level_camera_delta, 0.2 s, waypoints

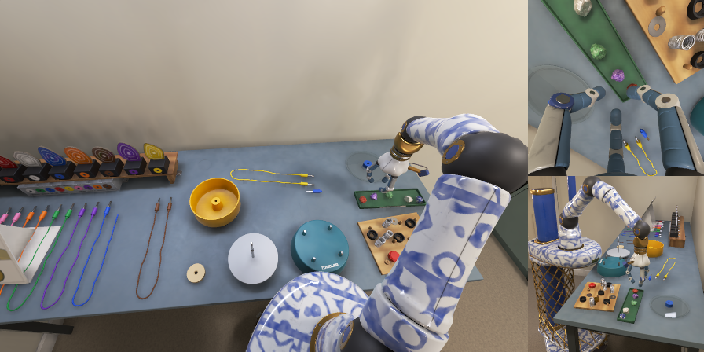R 425 659 482, 0 100 0, -87 0 -48, 36, tips 0 -26 146, 23 13 147, -23 13 147. Base. Head 19 52. Camera 753, 0 79 61, 100 0 0

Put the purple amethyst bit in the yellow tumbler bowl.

R502512497500500500501t500500500i500500500m500500500 B500500500
